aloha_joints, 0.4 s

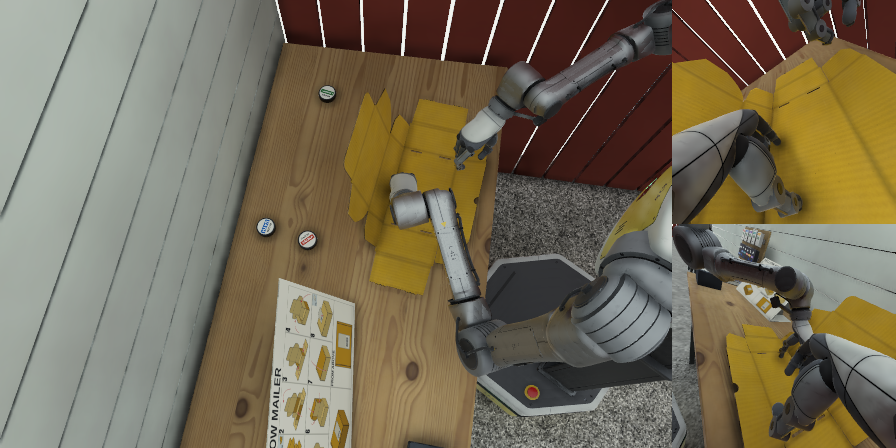R joints 32 48 -64 120 59 -40 0, 458 -50 107, -11 22 -97, 33 93 18, 28, tips 14 20 124, 16 81 125, 7 47 80, -11 43 71. L joints 10 15 -30 102 26 -67 -12, 543 103 17, 0 1 -100, -68 73 1, 54, tips 11 -5 134, 12 -103 135, 7 -47 79, -11 -43 70. Torso joints 841. Base. Camera 260 577 1388, 27 -21 -94, -76 -65 -7
[0.177, 0.265, -0.517, 1.786, 0.447, -1.166, -0.216, 0.52, 0.011, -0.005, 0.134, 0.012, -0.103, 0.135, 0.007, -0.047, 0.079, -0.011, -0.043, 0.070, 0.562, 0.837, -1.116, 2.098, 1.031, -0.695, -0.009, 0.27, 0.014, 0.020, 0.124, 0.016, 0.081, 0.125, 0.007, 0.047, 0.080, -0.011, 0.043, 0.071, 0.841, 0.000, 0.000, 0.000]

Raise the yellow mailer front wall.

[0.177, 0.265, -0.525, 1.755, 0.456, -1.161, -0.226, 0.53, 0.011, -0.002, 0.134, 0.016, -0.100, 0.136, 0.007, -0.047, 0.079, -0.011, -0.043, 0.070, 0.334, 0.728, -1.124, 2.073, 0.770, -0.614, 0.074, 0.26, 0.015, 0.022, 0.122, 0.017, 0.080, 0.124, 0.007, 0.047, 0.080, -0.011, 0.043, 0.072, 0.840, 0.000, 0.000, 0.000]
